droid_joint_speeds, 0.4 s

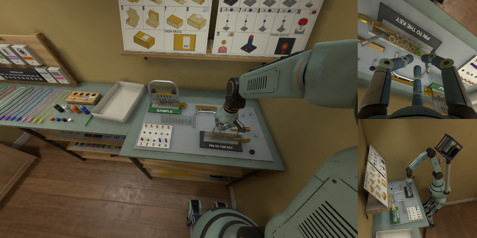R joints -6 8 117 -2 46 -82, 392 41 156, 1 0 -100, 2 100 0, 21, tips 0 -18 146, 16 9 146, -16 9 147. Torso joints 274. Base. Camera 47 217 665, 60 6 -80, 10 -100 0

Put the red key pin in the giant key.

[-0.19, -0.14, -0.13, -0.03, 0.28, 0.20, 0.85, 0.000, 0.000, 0.000, 0.000, 0.000, 0.000, 0.000, 0.000, 0.000, 0.000, 0.000, 0.000, 0.000]
